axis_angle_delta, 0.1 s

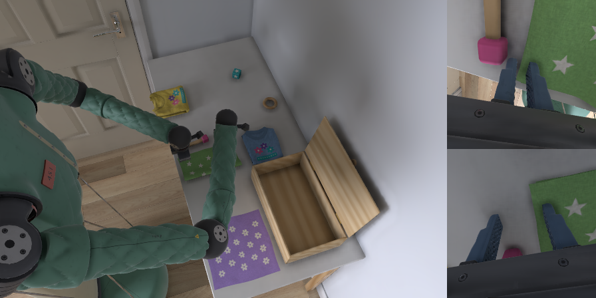R 691 276 802, 0 20 -98, 0 -98 -20, 52. L 503 256 800, 1 21 -98, 0 -98 -21, 14. Base. Camera 451 -537 2155, 14 49 -86, 96 -29 -1

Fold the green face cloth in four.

right position: 0.0 0.5 0.0; rotation: 0.88 -0.44 0.17 0.1
left position: 0.0 0.0 0.0; rotation: 0.80 -0.60 -0.09 0.1
base: 0.0 0.0 0.0
